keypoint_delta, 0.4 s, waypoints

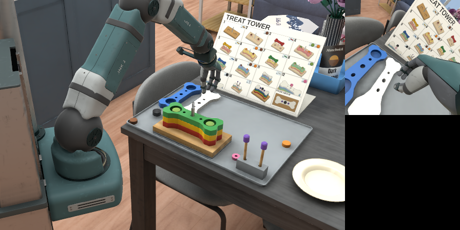R 142 748 1349, -12 99 -5, 66 12 74, 21, tips 15 29 125, 24 65 125, 6 65 125. Base. Camera 834, 1 54 84, 100 -2 0

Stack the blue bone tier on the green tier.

R478529640488492485477498481t500500499i500500500m501500499
